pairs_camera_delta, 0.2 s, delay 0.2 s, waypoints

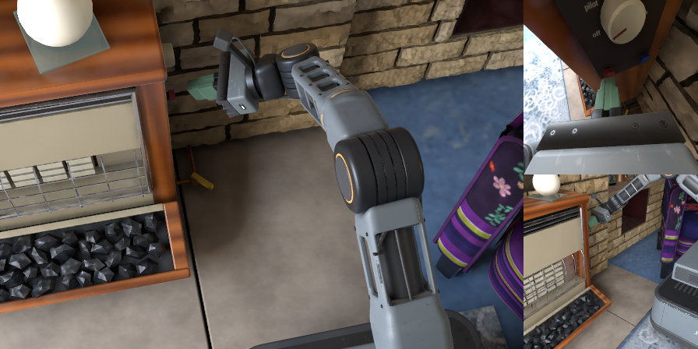R -107 -143 1473, -91 12 39, 6 -91 42, 0. Camera 1774, 5 -42 -91

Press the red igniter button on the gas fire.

position x=-6 y=+6 z=+25 rotation rx=+0.0 ry=+0.4 rz=+0.3 grip=+1
